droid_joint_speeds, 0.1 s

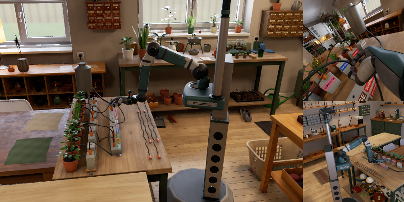R joints -6 59 113 -64 80, 670 101 105, 66 67 -35, 69 -72 -6, 0, tips 17 36 106, 21 52 108, 6 45 62. Torso joints 715. Base. Camera -10 1789 909, 20 -90 -39, -98 -22 1

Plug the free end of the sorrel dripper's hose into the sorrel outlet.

[-0.01, 0.22, -0.12, -0.18, 0.00, 1.00, -0.008, -0.012, 0.012, -0.004, 0.011, 0.013, 0.000, 0.000, 0.000, 0.000, 0.000, 0.000, 0.00]
